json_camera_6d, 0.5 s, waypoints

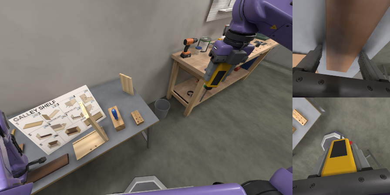R 261 -78 396, 0 67 74, 100 3 -3, 46. L -681 464 582, -36 77 52, 52 63 -58, 84. Base. Camera 760, 0 -67 -74
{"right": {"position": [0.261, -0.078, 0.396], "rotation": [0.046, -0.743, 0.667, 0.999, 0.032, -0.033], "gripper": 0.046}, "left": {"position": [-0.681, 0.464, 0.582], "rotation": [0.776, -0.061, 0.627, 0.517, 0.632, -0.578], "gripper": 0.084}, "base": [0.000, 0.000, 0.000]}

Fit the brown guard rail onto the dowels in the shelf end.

{"right": {"position": [0.261, -0.078, 0.394], "rotation": [0.046, -0.744, 0.667, 0.999, 0.032, -0.033], "gripper": 0.036}, "left": {"position": [-0.681, 0.464, 0.582], "rotation": [0.776, -0.062, 0.628, 0.517, 0.632, -0.577], "gripper": 0.030}, "base": [0.000, 0.000, 0.000]}
